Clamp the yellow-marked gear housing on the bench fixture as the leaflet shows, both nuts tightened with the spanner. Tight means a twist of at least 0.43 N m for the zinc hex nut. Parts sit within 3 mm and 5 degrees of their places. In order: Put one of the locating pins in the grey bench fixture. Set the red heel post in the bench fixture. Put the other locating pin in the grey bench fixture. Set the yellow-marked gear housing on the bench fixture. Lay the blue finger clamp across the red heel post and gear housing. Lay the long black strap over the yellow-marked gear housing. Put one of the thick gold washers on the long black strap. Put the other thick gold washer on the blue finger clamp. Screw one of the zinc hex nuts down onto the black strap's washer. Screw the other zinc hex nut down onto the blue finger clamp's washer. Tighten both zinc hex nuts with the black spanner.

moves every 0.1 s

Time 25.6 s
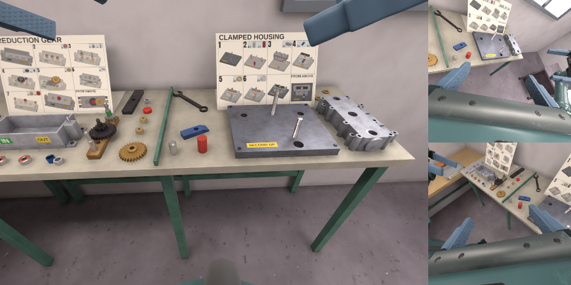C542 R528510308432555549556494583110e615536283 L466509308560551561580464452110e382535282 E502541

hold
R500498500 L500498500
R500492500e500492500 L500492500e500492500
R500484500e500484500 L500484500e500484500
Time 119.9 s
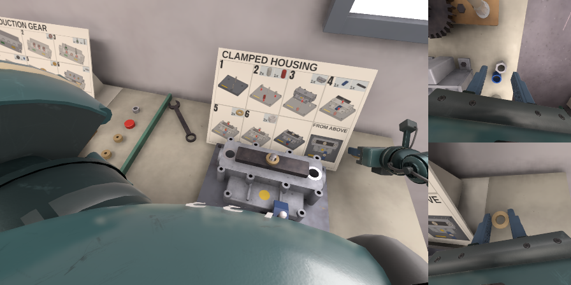C552 R611629342501571571600500499033e612567232 L351632329502600501457501410048e381532277 E538552

R484470459500484500500e526478460
R476476460500483500500
R468480462500483501500
R459485466500485501500
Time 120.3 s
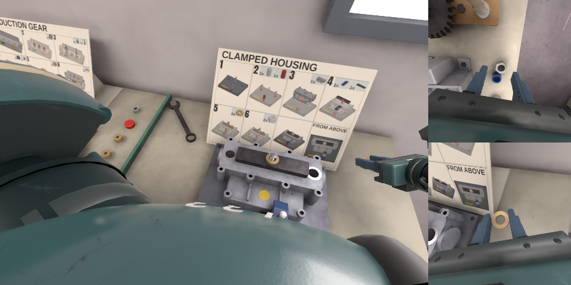C552 R602618325485570569598500522033e621560216 L351632329502600501457501410048e381532277 E538552

R454488470500486500500
R452491473499487500500
R452492473499488500500e503496490
R453492474500488501500e503495492
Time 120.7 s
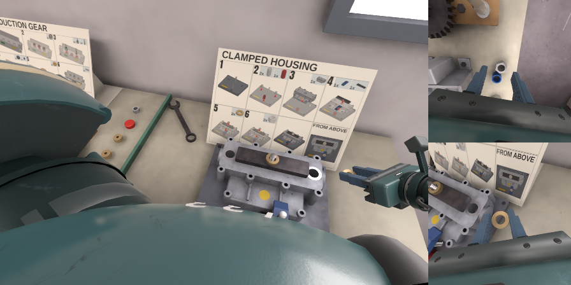C552 R582614313473571565592500539033e622558209 L351632329502600501457501410048e381532277 E538552

R453491474500488501500
R454492473500488500500
R453492473500488500500
R453491473500488501500
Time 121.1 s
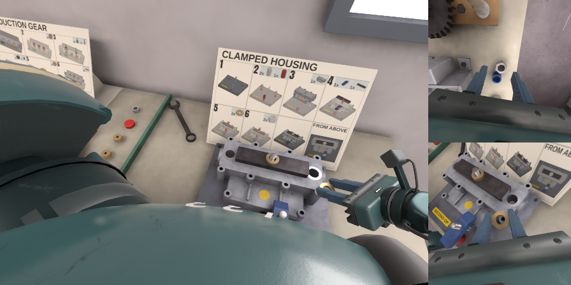C552 R563610302462571559584500555033e623558207 L351632329502600501457501410048e381532277 E538552

R453491473500488501500
R455492474500489500500e498502508
R459494477500490500500
R470502486500493500500
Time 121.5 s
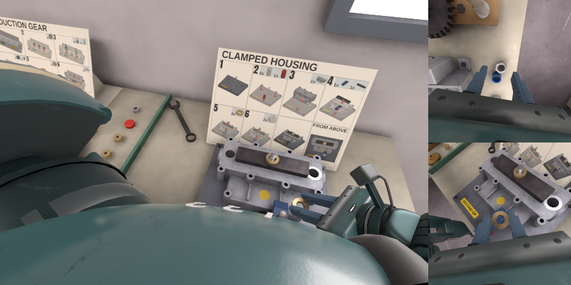C552 R544607291452571553574500567033e622559210 L351632329501600501457501410048e381532277 E538552

R482511495499496500500
R492509499
R497503500500499500500
R500500500
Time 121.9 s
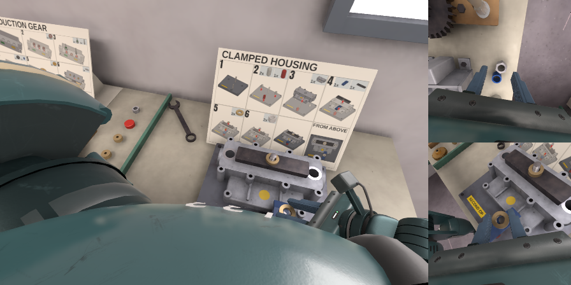C552 R538610290450571550571500570033e620562212 L351632329501600501457501410048e381532277 E538552

hold
R501501501
R500507502
R499513503500500501500
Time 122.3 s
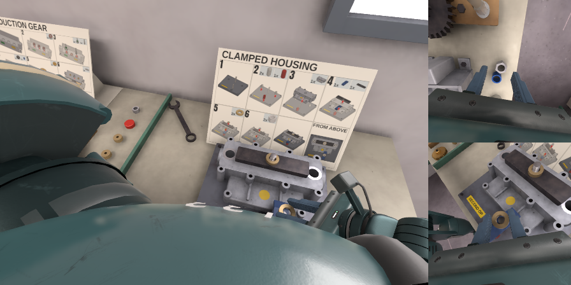C552 R539611290450571550571500570033e620563212 L351632329501600501457501410048e381532277 E538552

R499516503
R500515501
R500514500
R500513500
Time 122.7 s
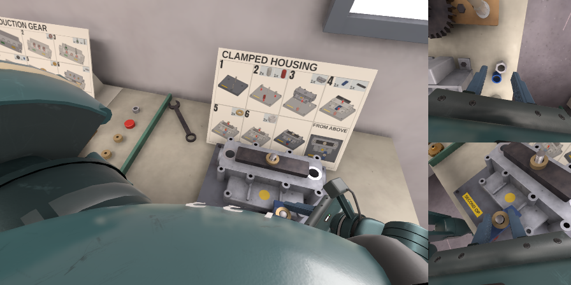C552 R538617291450570550571501570033e619566212 L351632329502600501457501410048e381532277 E538552

R500508500
hold
hold
R500501499500500500514 L498498496500499500500
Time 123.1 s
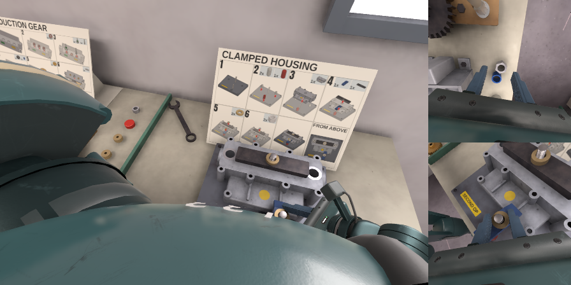C552 R538619291450570550571501570033e618567212 L351632329502600501457501410048e381532277 E538552

L497497494500498500500
L498498495
R501498501 L499499498
R502488500
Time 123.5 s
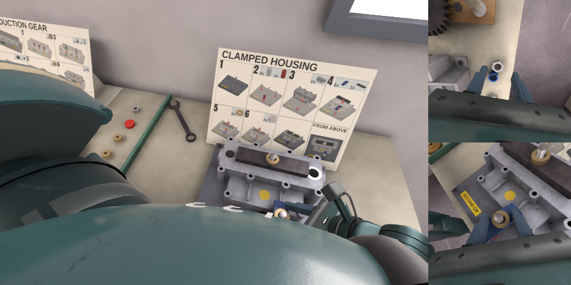C552 R539619291450570550571501570047e618567211 L350631327502600501459501409048e381531275 E538552

R505476498500501500500e507485498
R517470496500506500500e510480487 L500500500
R529469496500511500500e510479477
R539474497500516500500
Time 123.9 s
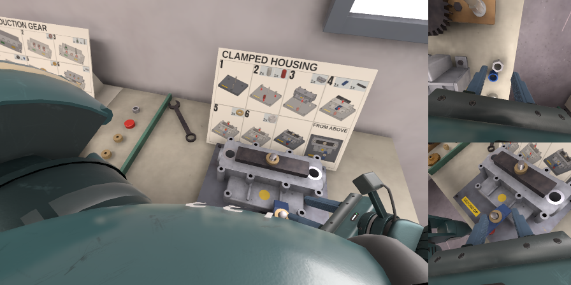C552 R547606289456570556579500562047e622560206 L350631327502600501459501409048e381531275 E538552

R545480498500518500500
R548483498500520500500
R549483498500520500500
R549484498500520500500
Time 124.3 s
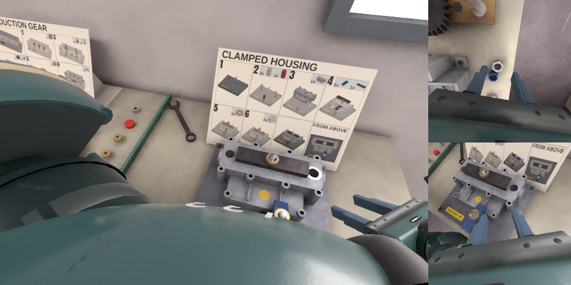C552 R568598288474570566593501537047e624554192 L350631327502600501459501409048e381531276 E538552

R549484498500520500500
R549484498500520500500e499483478
R549485496500521499500e498485480
R546490492500521499500
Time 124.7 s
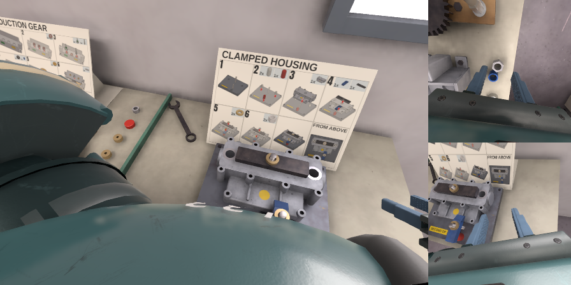C552 R589592287495570571600500507047e623548181 L350631327502600501459501409048e381531275 E538552

R542496487500520500500
R542500483500520500500
R540502481500520500500
R540502481499521500500
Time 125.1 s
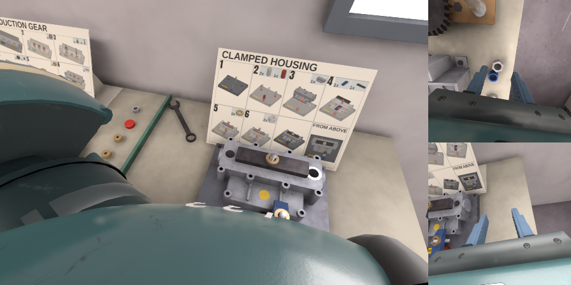C552 R606592279515570569597501478047e620545171 L350631327502600501459501409048e381531276 E538552

R539502481499521500500
R538503481500519499500
R536503482500518499500
R529502485500515500500
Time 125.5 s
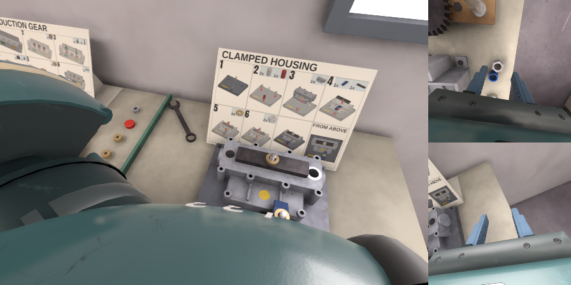C552 R622593271534571562588500452047e618543165 L350631327502600501459501409048e381531276 E538552

R520501489500511500500
R510501494
R504500498500502500500
R500500500
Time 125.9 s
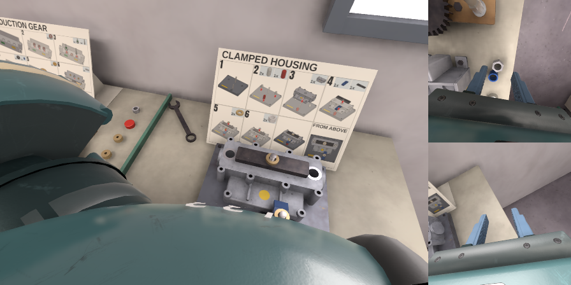C552 R626593269538571560584501445047e617543163 L350631327502600501459501409048e381531276 E538552

hold
L500502500
L501510502500500501500
L501519504
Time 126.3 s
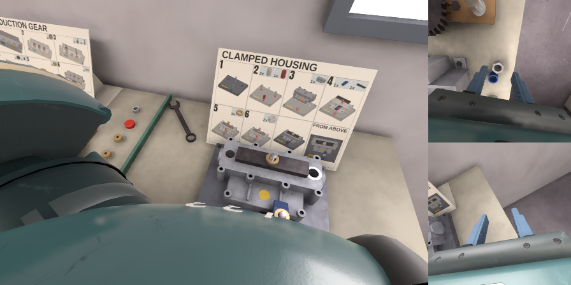C552 R626593269538571560584501445047e617543164 L350633327501600501459501409048e381532276 E538552

R500500501 L501522504500500501500
L500520502
L500512500
hold
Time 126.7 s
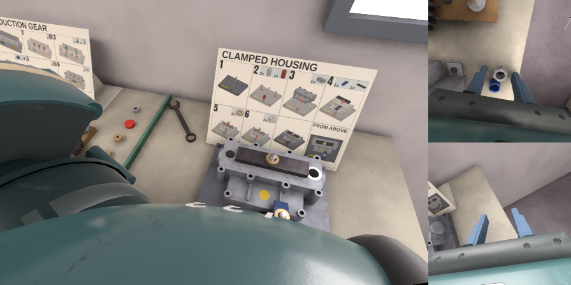C552 R626593269538571560584501445047e617543164 L350641328500600501459501409048e382537280 E538552

hold
hold
L500500500500500500460
L500500500500500500460
L500500500500500500460
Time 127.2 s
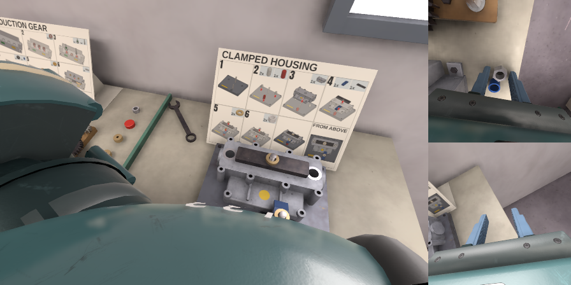C552 R626593269538571560584501445047e617543164 L350641328500600501459501409033e381537280 E538552

L500500500500500500463
hold
hold
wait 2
L500488500
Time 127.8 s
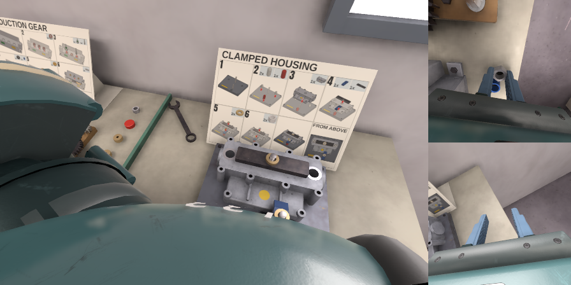C552 R626593269538571560584501445047e617543164 L350641328500600501459501409023e381537280 E538552

L503475501
L513465504500498500500e500475488
L525463510500497500500
L535463514500496500500
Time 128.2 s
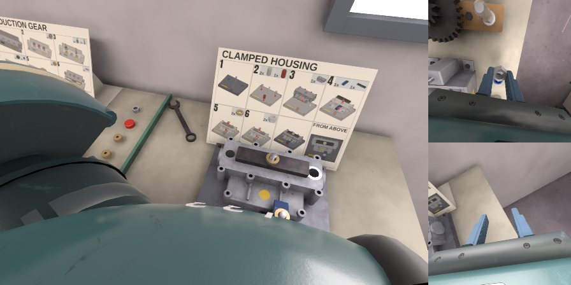C552 R626593269538571560584501445047e617543164 L355627330500600501461501408023e382527276 E538552

L541466516500496500500
L544468517500496500500
L544468517500496500500
L543468517500495499500
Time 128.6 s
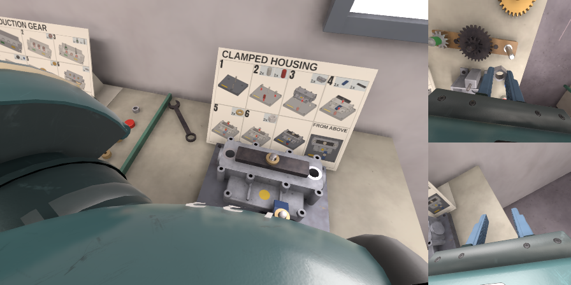C552 R626593269538571560584501445047e617543164 L373613337499600501466500406023e384515276 E538552

L543468517500495499500e504487502
L544469516500493500500
L545472514500490500500
L549476510500486500500
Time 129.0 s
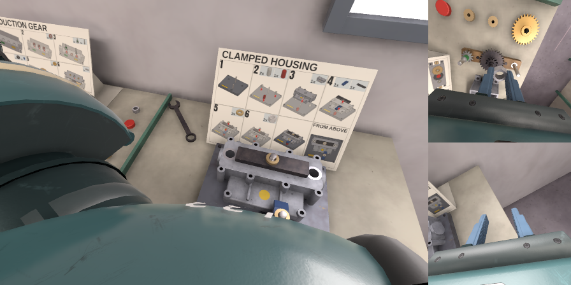C552 R626593269538571560584501445047e617543164 L392600344499600501476500403023e386509278 E538552

L552480507500481500500
L554486502500476500500
L554491498501471499500
L555496494501467499500e504498515
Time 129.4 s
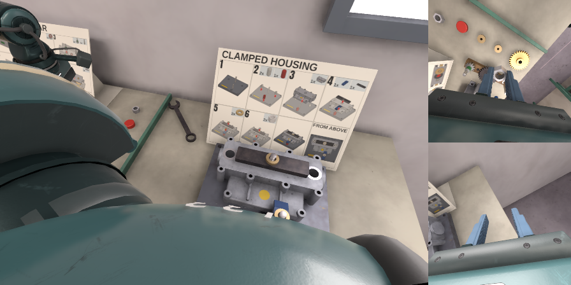C552 R626593269538571559584501445047e617543164 L415593345499600501510501400023e389505283 E538552

L555499492501464500500e504502519
L555501491500463500500
L555502491500462499500
L556502491501462499500
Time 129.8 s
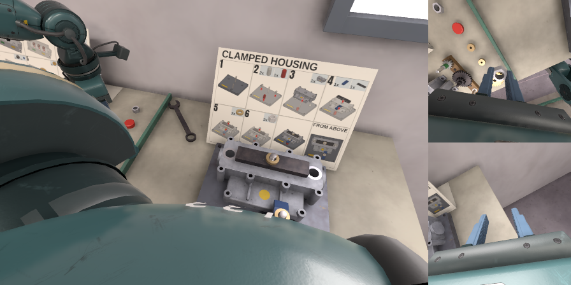C552 R626593269538571560584501445047e617543164 L438593342500600500559500419023e391506293 E538552

L555502491501462500500
L556502490501461500500
L556502491501462500500
L555501491501464500500
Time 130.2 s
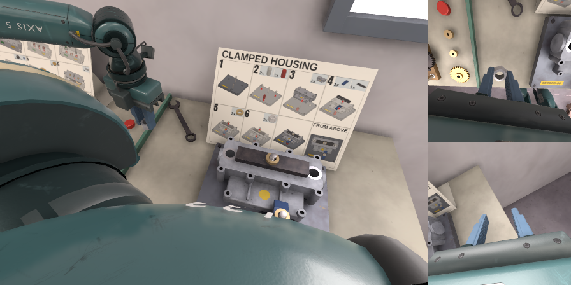C552 R626593269538571560584501445047e617543164 L462593337499600501592501461023e395520311 E538552

L556502491500465499500
L556503492500467499500e543584544
L557504492501471500500e556576539
L557504492501476500500e563556532
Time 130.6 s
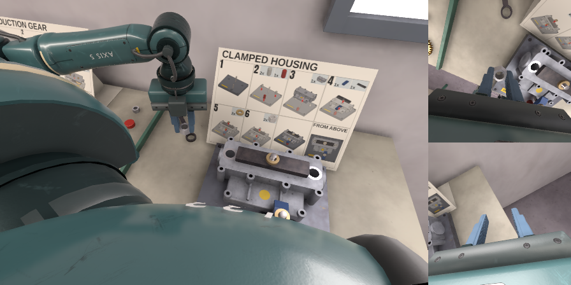C552 R626593269538571559584500445047e617543164 L486595334500600501600500507023e412553330 E538552

L557505491500479500500e563532528
L556506492500482500500e559514524
L556507493500485499500e558503520
L556507493500487499500e554494517
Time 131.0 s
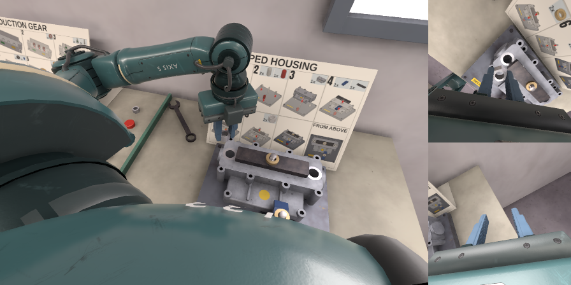C552 R626593269538571559584501445047e617543164 L510597331499600501594501533023e438562340 E538552

L555507493500487499500e554487514
L555507493500488499500e553489509
L550508494500489499500e549498502
L536513495500492499500
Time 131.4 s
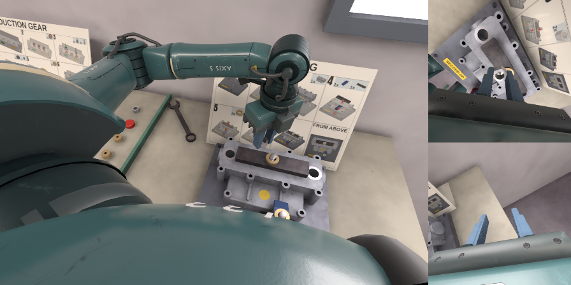C552 R626593269538571559584501445047e617543164 L532600328499600501587500549023e461558344 E538552

L520516497500495499500
L507512499
hold
hold
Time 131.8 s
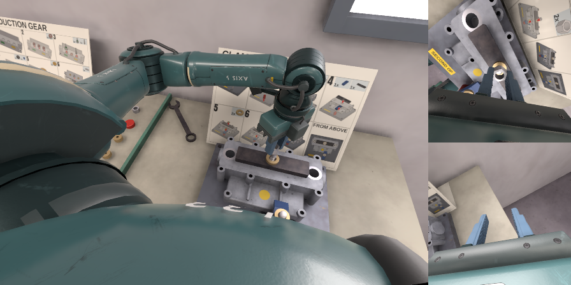C552 R626593269538571560584501445047e617543164 L538605327500600501585500553023e466561343 E538552

hold
L501505497
L503509494499500500500
L503510495
L501508498
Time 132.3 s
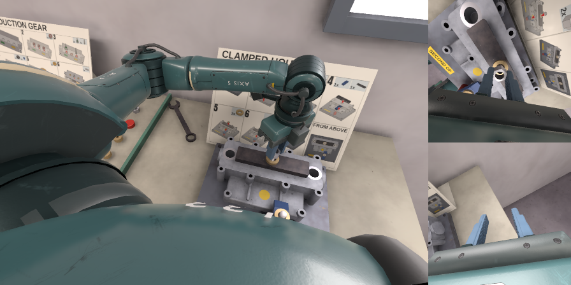C552 R626593269538571560584501445047e617543164 L539608326500600500585500553023e466562342 E538552

L500507500500500499500
L500506500
L499504499
hold
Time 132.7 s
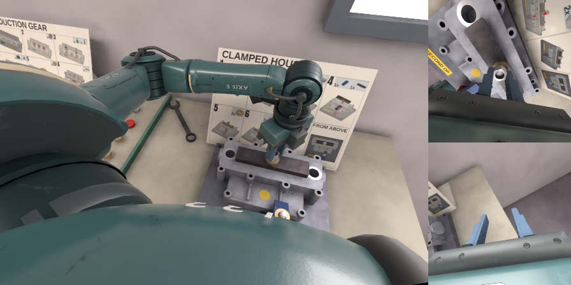C552 R626593269538571560584501445047e617543164 L539609326501600500585499553023e466563342 E538552

hold
L499503499500523500500
L499503499500545500500
L500503499500555500500
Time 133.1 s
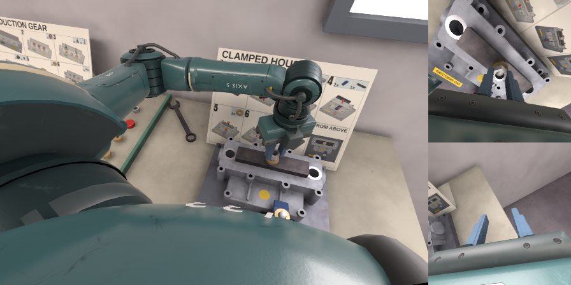C552 R626593269538571560584501445047e617543164 L539609326501600500599499515023e466562343 E538552

L500503499500556500500
L500503499500556500500
L500503499500556500500
L500503499500557500500
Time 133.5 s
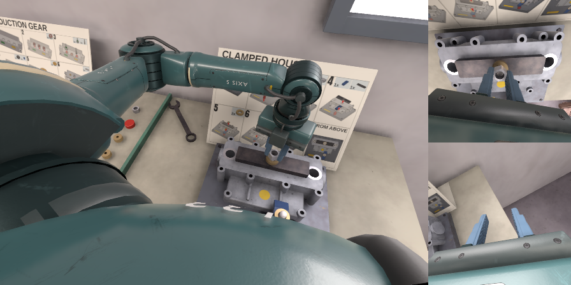C552 R626593269538571560584501445047e617543164 L539609326501600500579500439023e466559344 E538552

L500503499500556500500
L501503499500556500500
L501503499500557500500
L501503499500556500500
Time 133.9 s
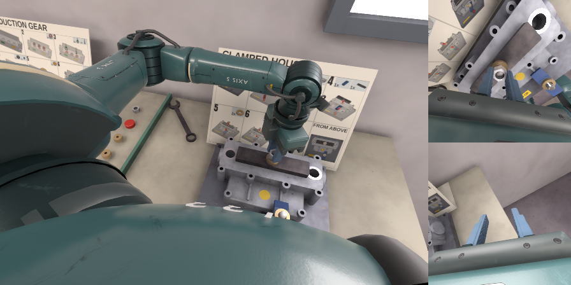C552 R626593269538571560584501445047e618543164 L539609326500600500511500401023e466556345 E538552

L501503498500556500500
L501503498500557500500
L501503498499557500500
L501502498499557500500
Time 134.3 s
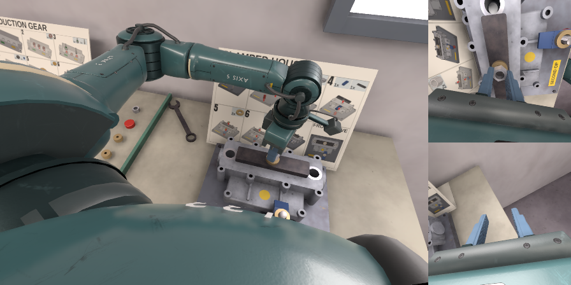C552 R626593269538571560584501445047e618543164 L539610326500600500435501424023e466553345 E538552

L501502497499556500500
L500502497499556500500
L500502497499556500500
L500502497499556500500
